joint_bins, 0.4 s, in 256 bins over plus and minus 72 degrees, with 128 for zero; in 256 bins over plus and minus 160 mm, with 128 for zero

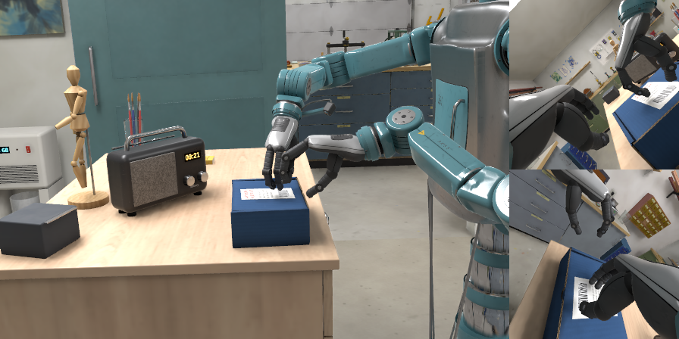R joints 81 24 -85 95 69 -54 12, 492 17 103, 0 0 -100, 48 88 0, 37, tips 15 21 124, 21 73 125, 4 74 125. L joints 25 44 -49 138 -17 -73 62, 466 159 137, 57 -5 -82, -82 7 -57, 40, tips 15 -20 124, 21 -74 125, 4 -75 125. Torso joints 331. Base. Camera 546 1193 439, 1 -97 -25, -100 1 -4

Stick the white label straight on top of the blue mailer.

126 127 127 126 126 130 127 95 127 122 130 128 132 128 128 128 129 128 128 128 128 128 128 128 107 128 128 128 128 128 128 128 128 128 128 128 128 128
